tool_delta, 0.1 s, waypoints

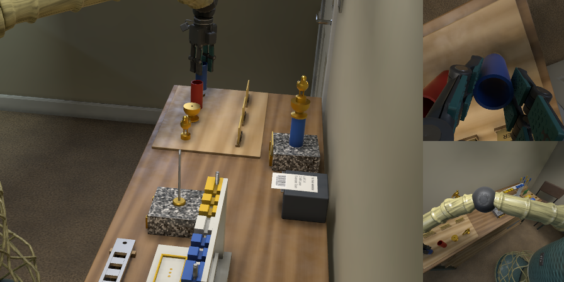R -2 833 2082, 0 100 0, 74 0 68, 37. Camera 940, 2 47 88, 100 -4 0

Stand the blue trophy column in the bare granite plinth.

R468467418500500499490
